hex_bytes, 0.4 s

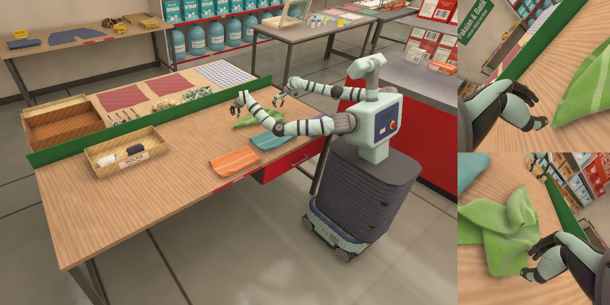R 360 1012 1743, 0 100 0, -100 0 -3, 26, tips 12 20 104, 18 59 105, 3 58 105. L 48 962 1538, 0 100 0, 59 0 -81, 30, tips 13 -18 104, 17 -61 105, 3 -61 105. Base. Camera 1814, 0 64 77, 100 0 0

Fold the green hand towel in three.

800800800800800800ADB80080080080080080080080080095E95372379680A6A89FA800800800800800800800800800800800800
